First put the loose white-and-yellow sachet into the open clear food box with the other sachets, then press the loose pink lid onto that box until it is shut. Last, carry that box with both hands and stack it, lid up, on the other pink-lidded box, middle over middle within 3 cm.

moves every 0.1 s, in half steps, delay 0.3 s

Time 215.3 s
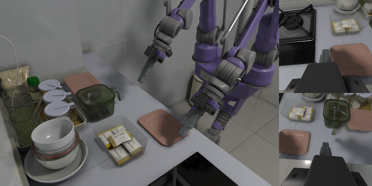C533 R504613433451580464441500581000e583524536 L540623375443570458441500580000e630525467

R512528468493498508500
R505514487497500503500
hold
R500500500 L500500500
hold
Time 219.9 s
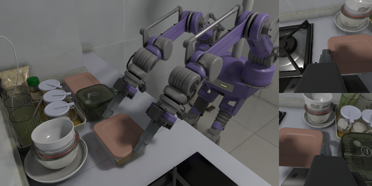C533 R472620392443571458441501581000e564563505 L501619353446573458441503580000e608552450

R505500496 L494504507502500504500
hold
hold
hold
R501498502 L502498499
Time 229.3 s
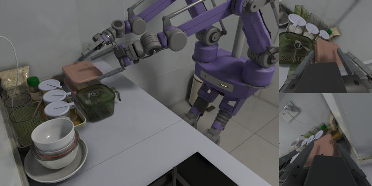C533 R438597475436534431461563567080e563529549 L460595442410542491463436568080e609533478

R532468531 L542466505
R514484516 L520484500
L504496498
hold
hold
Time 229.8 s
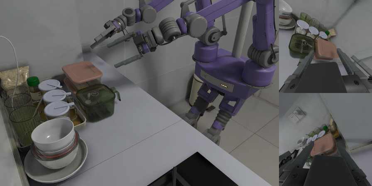C533 R448587485437534431461563567080e576521556 L475584443410542491463436568080e623524482

hold
hold
L500500500
hold
hold
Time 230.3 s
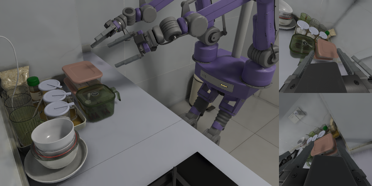C533 R448587485437534431461563567080e576521556 L474584443410542491463436568080e623524482

hold
hold
hold
hold
hold
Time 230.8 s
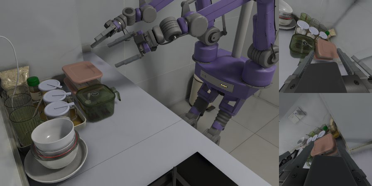C533 R448587485437534431461563567080e576521556 L474584443410542491463436568080e623524482

hold
hold
hold
hold
hold
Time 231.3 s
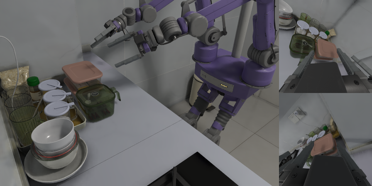C533 R448587485437534431461563567080e576521556 L474584443410542491463436568080e623524482

done
